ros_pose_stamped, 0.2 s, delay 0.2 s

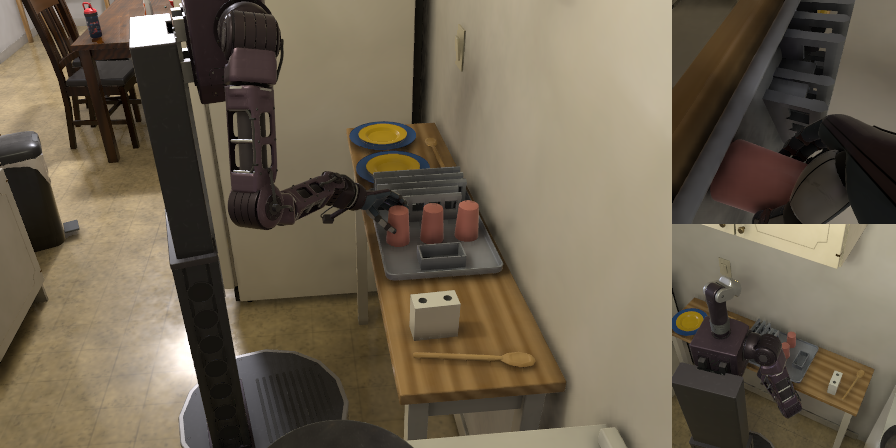R 377 -127 60, 58 -55 -60, 67 74 -3, 47, tips 12 8 105, 17 69 105, 3 68 105, -11 65 102, -23 64 91. Base. Camera -74 -1303 871, 21 82 -54, 96 -27 -4
pose: {position: {x: 0.3767, y: -0.1272, z: 0.0601}, orientation: {x: 0.315, y: 0.837, z: -0.171, w: 0.414}}
gripper: {position: 0.0475}
thumb: {thumb_x: 0.0120, thumb_y: 0.0081, thumb_z: 0.1046}
index: {index_x: 0.0174, index_y: 0.0685, index_z: 0.1054}
middle: {middle_x: 0.0031, middle_y: 0.0679, middle_z: 0.1055}
ring: {ring_x: -0.0107, ring_y: 0.0646, ring_z: 0.1021}
little: {little_x: -0.0233, little_y: 0.0641, little_z: 0.0915}
base: {forward: 0.0000, left: 0.0000, turn_left: 0.000}

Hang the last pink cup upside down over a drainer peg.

pose: {position: {x: 0.3768, y: -0.1271, z: 0.0599}, orientation: {x: 0.315, y: 0.837, z: -0.171, w: 0.413}}
gripper: {position: 0.0654}
thumb: {thumb_x: 0.0125, thumb_y: 0.0000, thumb_z: 0.1046}
index: {index_x: 0.0174, index_y: 0.0781, index_z: 0.1054}
middle: {middle_x: 0.0031, middle_y: 0.0779, middle_z: 0.1055}
ring: {ring_x: -0.0108, ring_y: 0.0777, ring_z: 0.1020}
little: {little_x: -0.0233, little_y: 0.0774, little_z: 0.0905}
base: {forward: -0.0001, left: 0.0003, turn_left: 0.000}
